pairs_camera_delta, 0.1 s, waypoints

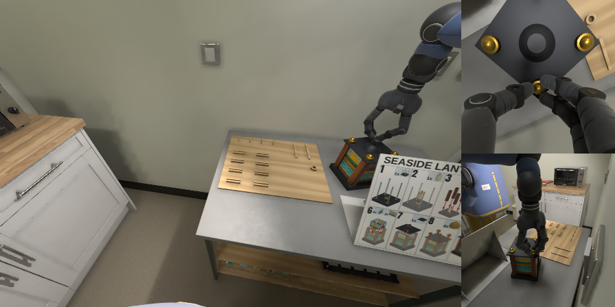R 571 -75 700, 1 73 68, -75 -45 49, 8, tips 0 -18 175, 15 12 177, -15 13 177. Base. Camera 611, -1 -74 -68

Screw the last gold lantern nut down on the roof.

position x=+0 y=+2 z=+2 rotation rx=+0.2 ry=+32.0 rz=+29.5 grip=-3 thumb thumb_x=+0 thumb_y=+2 thumb_z=-1 index index_x=+0 index_y=+1 index_z=+0 middle middle_x=+0 middle_y=-2 middle_z=-1 | base forward=+0 left=+0 turn_left=+0.0
